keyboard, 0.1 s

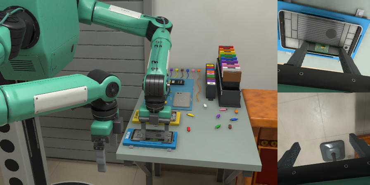R -101 518 732, 0 100 0, 18 0 98, 110. L 41 635 998, -1 100 0, 99 1 -17, 70. Base. Camera 666, -1 41 91, 100 3 0

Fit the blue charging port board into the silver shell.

L> a1 r4
